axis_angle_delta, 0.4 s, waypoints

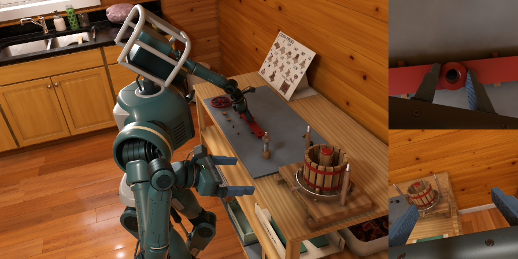R 353 -330 438, 87 39 -31, 41 -91 0, 110. L 335 550 53, 43 6 -90, 14 -99 0, 39. Base. Camera 414 -1013 1047, -20 81 -55, 98 17 -10

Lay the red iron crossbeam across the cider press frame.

right position: 0.0 0.0 0.0
left position: 0.7 -0.9 2.2; gripper: 2.9
base: 0.0 0.0 0.0
